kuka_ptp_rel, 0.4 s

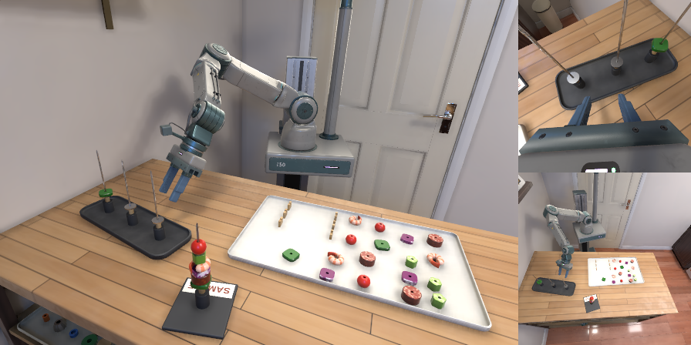R joints 77 61 72 102 -101 55 -102, 589 -363 84, 41 -41 -82, -71 -70 0, 50. Torso joints 546. Camera 1259 -88 471, -90 -5 -42, -7 100 3

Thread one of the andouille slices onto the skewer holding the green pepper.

PTP_REL {A1 -3.79, A2 0.35, A3 2.37, A4 6.01, A5 -1.75, A6 -2.98, A7 -3.76}
